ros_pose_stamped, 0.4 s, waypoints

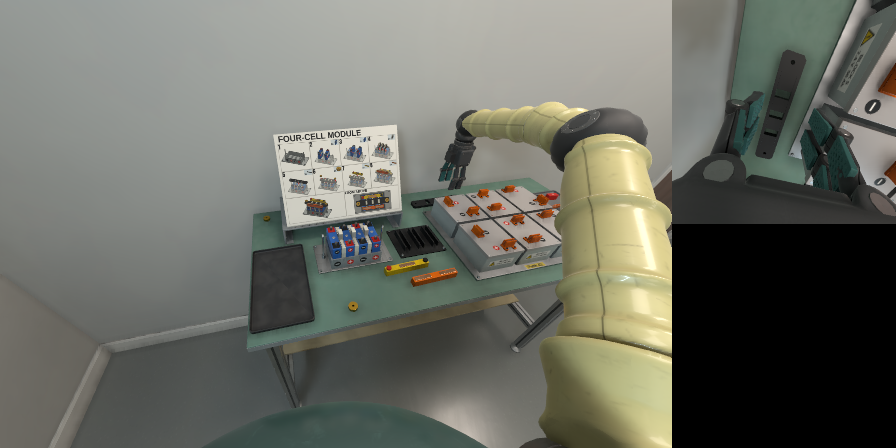R 928 -615 104, -1 1 -100, -100 -9 1, 58. Base. Camera 135 -15 628, 75 -12 -65, -16 -99 0
pose: {position: {x: 0.9279, y: -0.6151, z: 0.1045}, orientation: {x: 0.737, y: -0.676, z: -0.008, w: 0.001}}
gripper: {position: 0.0579}
base: {forward: 0.0000, left: 0.0000, turn_left: 0.000}

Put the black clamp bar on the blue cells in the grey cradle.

pose: {position: {x: 0.9299, y: -0.6133, z: 0.0514}, orientation: {x: 0.737, y: -0.676, z: -0.002, w: 0.001}}
base: {forward: 0.0001, left: 0.0000, turn_left: 0.000}
